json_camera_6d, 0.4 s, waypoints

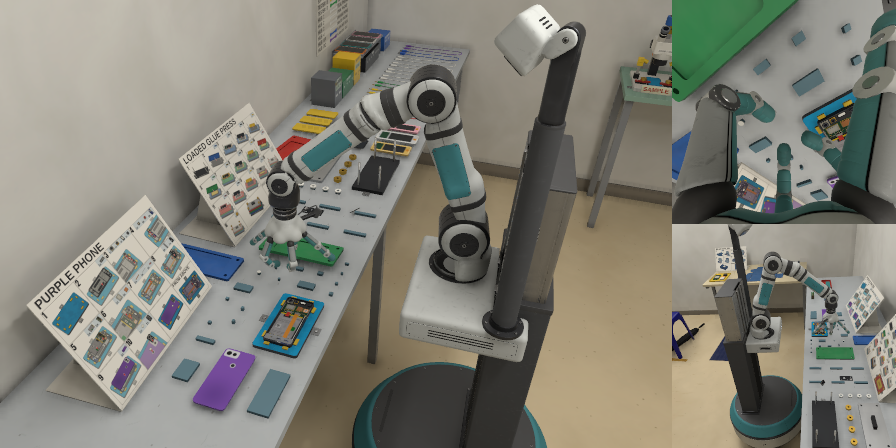R -129 100 1536, -1 83 56, -30 53 -79, 43, tips 0 -29 133, 112 -37 130, 17 24 133, -17 24 133, -112 -37 129. Base. Camera 1033, 1 -82 -57
{"arm": {"position": [-0.129, 0.100, 1.536], "rotation": [0.954, 0.175, -0.242, -0.299, 0.530, -0.793], "gripper": 0.043, "thumb": [0.000, -0.029, 0.133], "index": [0.112, -0.037, 0.130], "middle": [0.017, 0.024, 0.133], "ring": [-0.017, 0.024, 0.133], "little": [-0.112, -0.037, 0.129]}, "base": [0.000, 0.000, 0.000]}

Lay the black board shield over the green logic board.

{"arm": {"position": [-0.119, 0.011, 1.664], "rotation": [0.959, 0.167, -0.229, -0.284, 0.546, -0.788], "gripper": 0.043, "thumb": [0.000, -0.030, 0.133], "index": [0.112, -0.037, 0.129], "middle": [0.018, 0.024, 0.133], "ring": [-0.017, 0.024, 0.133], "little": [-0.113, -0.037, 0.129]}, "base": [0.000, 0.000, 0.000]}
